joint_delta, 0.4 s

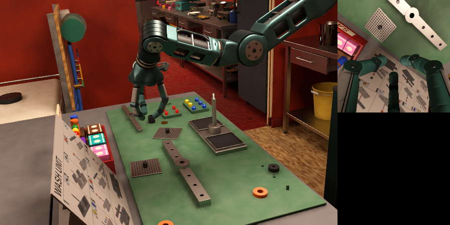R joints 8 55 57 -42 -99 -107, 645 -153 1116, 7 -3 -100, 2 100 -3, 30, tips 0 -23 153, 20 12 152, -20 12 152. Torso joints 811. Base. Camera 970 747 1487, -37 -85 -37, -90 43 -9

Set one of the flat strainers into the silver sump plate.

R521493499515521474501i500500500m500500500 B500500500
